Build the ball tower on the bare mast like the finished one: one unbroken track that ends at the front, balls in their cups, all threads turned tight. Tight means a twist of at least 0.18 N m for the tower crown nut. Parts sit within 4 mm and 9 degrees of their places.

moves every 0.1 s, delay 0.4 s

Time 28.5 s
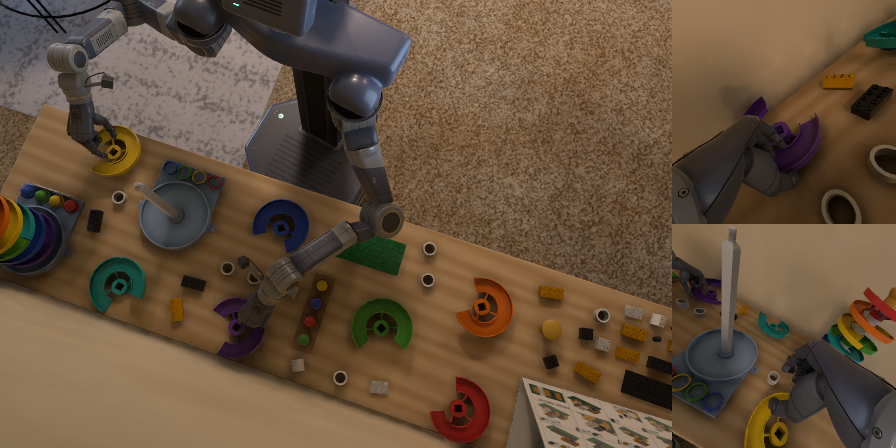C578 R347835374523596485474491404028t515517624i515576626m506544574r490540566l479539560e356827473 L437877270480598508554504584022t515479624i515428626m506456575r490460566l479461559e527845328

L504488505m500500497r500500497
L504478510500501500500m500500497l500500498e506491496
L503469515500504500500m500500497r500500497l500500498e507487493
L499464519500509500500e504486491
L492464521500514500500m500500497r499499497l500499498e499484489
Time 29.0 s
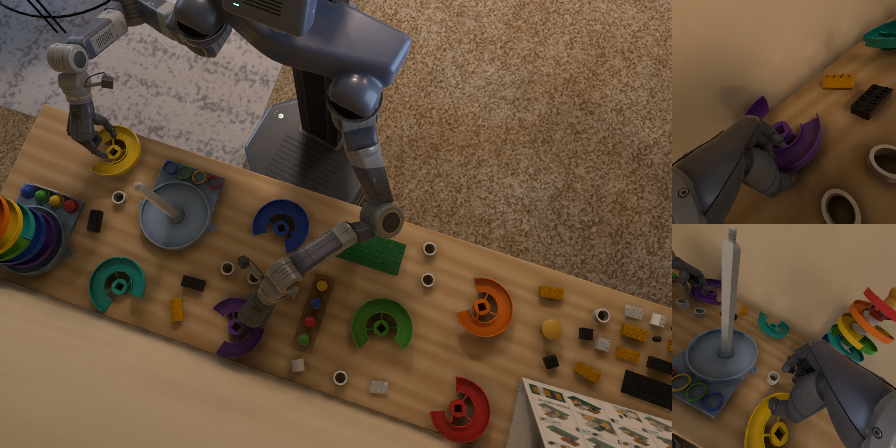C578 R347835374523596485474491404028t515517624i515576626m506544574r490540566l479539560e356827473 L438876271481598509554503584020t515478624i516429625m506456571r490460563l479460556e528845328

L487467521500517500500
L485472520500519500500m500500497l500499498
L484476518500519500500r500499498
L483477517501518500500
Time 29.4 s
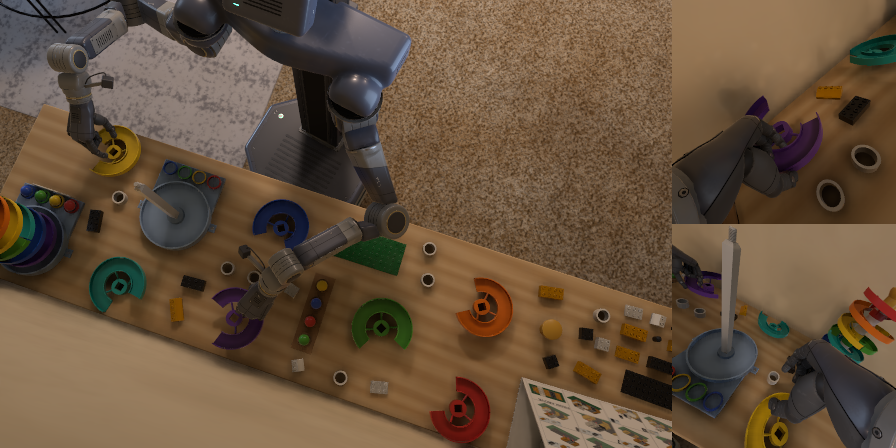C578 R347835374523596485474491404028t515517624i515576626m506544574r490540566l479539560e356827473 L438864277481598510560504580020t515478624i516430625m506456567r491460559l479460553e530841326

L483478518501518500500i501520495m500499499r500499499
L484478517500518501500
L484478517500518501500
L484479517500519500500e481482490
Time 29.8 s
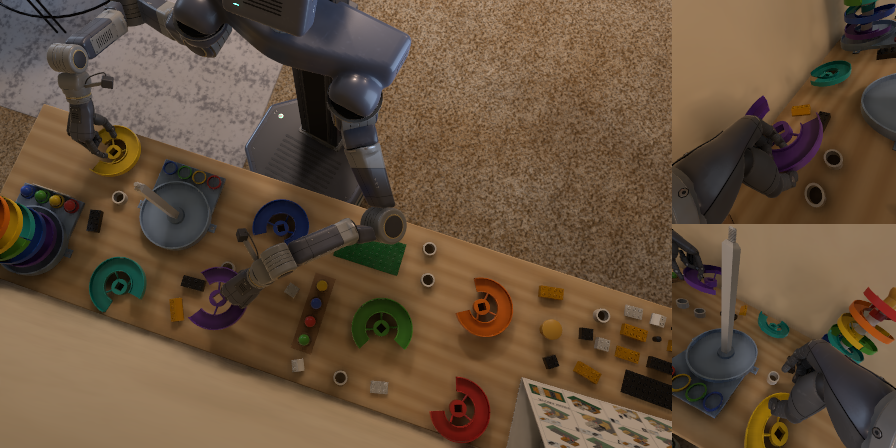C578 R347835374523596485474491404028t515517624i515576626m506544574r490540566l479539560e356827473 L432851286485598514579503561020t515478624i516430625m506456564r490459557l478459551e527834321

L483479517500519500500
L484479517500518501500
L484478518500518501500
L484478517500518500500
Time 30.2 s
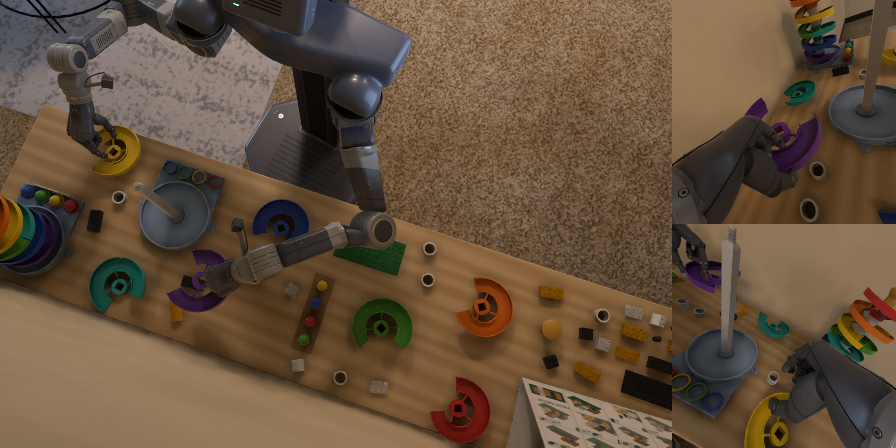C578 R347835374523596485474491404028t515517624i515576626m506544574r490540566l479539560e356827473 L424842293490598518593503536020t515478624i514429626m506455563r490458556l478459551e519828316

L483479517500518500500
L483479518500518501500
L484479517500518501500
L485480516500517500500
